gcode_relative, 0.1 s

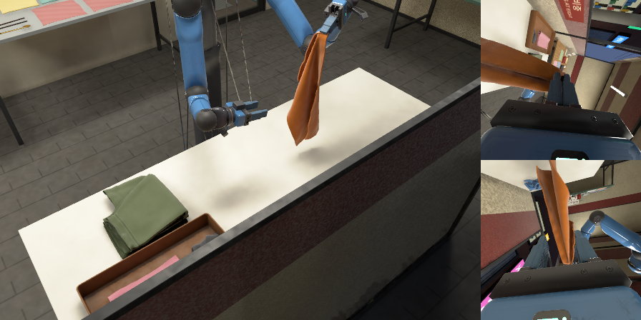R 470 -214 332, 21 96 -17, -98 21 0, 52. L 538 35 574, 17 -92 -34, 7 -34 94, 6. Base. Camera 1312 -1109 1246, -52 50 -69, 69 72 0

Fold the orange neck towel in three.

T2 G91 G1 X-0.7 Y0.0 Z0.3 A0.0 B0.0 C0.0 S7.6
